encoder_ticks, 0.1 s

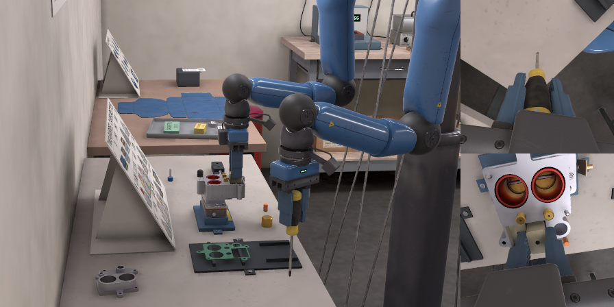R joints -2 -15 117 0 -102 20, 342 -205 135, -1 0 -100, -31 -95 0, 21. L joints 0 -1 112 0 -110 -78, 420 216 177, 0 0 -100, -98 -20 0, 29. Torso joints 845. Base. Camera 1160 1408 746, -42 -86 -30, -90 44 2
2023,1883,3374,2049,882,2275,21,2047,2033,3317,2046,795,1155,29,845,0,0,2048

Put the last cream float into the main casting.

2023,1882,3370,2049,887,2275,18,2047,2033,3318,2046,794,1155,0,845,0,0,2048
